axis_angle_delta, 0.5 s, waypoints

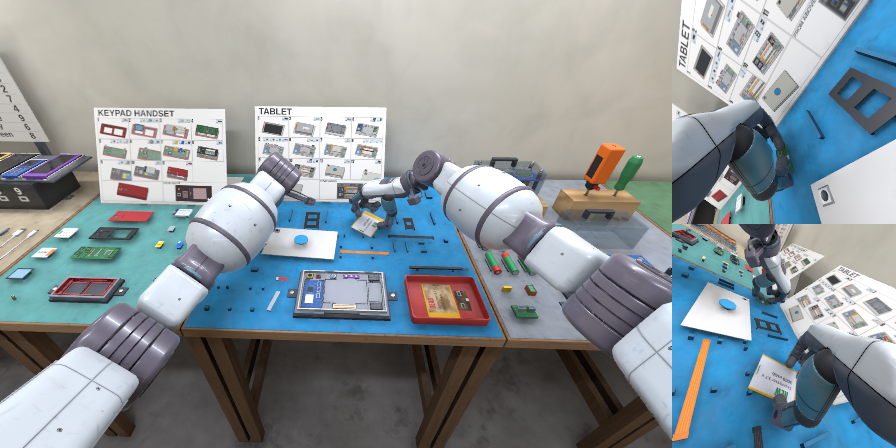R 972 -69 15, 8 16 -98, 52 84 18, 33, tips 23 21 141, 23 95 143, 9 54 89. L 993 251 17, 2 47 -88, -100 -6 -5, 3, tips 24 -42 133, 27 -75 136, 9 -55 93. Base. Camera 236 3 556, 80 3 -60, 4 -100 0

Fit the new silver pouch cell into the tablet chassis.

right position: 0.0 0.0 0.8; gripper: 1.9; thumb: 0.1 0.7 -0.1; index: 0.1 -0.8 -0.2; middle: 0.0 0.1 -0.5
left position: 0.0 0.0 0.0; gripper: 0.3; thumb: 0.0 0.0 0.0; index: 0.0 0.0 0.0; middle: -0.1 0.0 -0.1
base: 0.0 0.0 0.0
